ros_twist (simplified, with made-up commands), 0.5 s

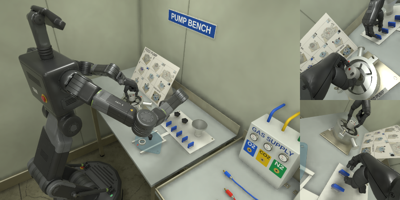R 431 -388 57, 0 0 -100, 23 97 0, 27, tips 15 26 124, 24 68 126, 6 67 125, -10 40 66, -21 39 60. L 383 -151 114, 0 -1 -100, -92 40 0, 22, tips 15 -20 124, 15 -71 125, 7 -45 63, -10 -42 56, -22 -42 51. Base. Camera -375 -1004 910, 60 55 -59, 68 -74 0

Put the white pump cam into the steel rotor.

right_twist: {linear: {x: 0.000, y: 0.000, z: 0.000}, angular: {x: 0.00, y: 0.00, z: 0.00}}
right_gripper: {position: 0.027}
right_thumb: {thumb_x: 0.000, thumb_y: 0.000, thumb_z: 0.000}
right_index: {index_x: 0.000, index_y: 0.000, index_z: 0.000}
right_middle: {middle_x: 0.000, middle_y: 0.000, middle_z: 0.000}
right_ring: {ring_x: 0.000, ring_y: 0.000, ring_z: 0.000}
right_little: {little_x: 0.000, little_y: 0.000, little_z: 0.000}
left_twist: {linear: {x: 0.000, y: 0.000, z: -0.022}, angular: {x: 0.00, y: 0.00, z: 0.00}}
left_gripper: {position: 0.008}
left_thumb: {thumb_x: 0.000, thumb_y: 0.000, thumb_z: 0.000}
left_index: {index_x: 0.000, index_y: 0.000, index_z: 0.000}
left_middle: {middle_x: 0.000, middle_y: 0.000, middle_z: 0.000}
left_ring: {ring_x: 0.000, ring_y: 0.000, ring_z: 0.000}
left_little: {little_x: 0.000, little_y: 0.000, little_z: 0.000}
cmd_vel: {linear: {x: 0.000, y: 0.000}, angular: {z: 0.000}}
